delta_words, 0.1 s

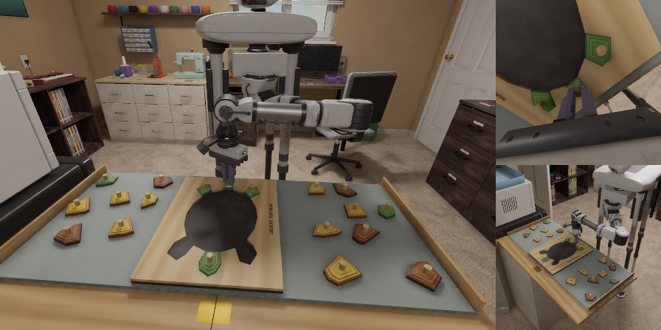R -56 401 637, -1 100 0, -83 -1 56, 13. Base. Camera 449, 0 48 88, 100 -1 0

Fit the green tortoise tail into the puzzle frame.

R down 1 tipaway 0 open 16 B500500500
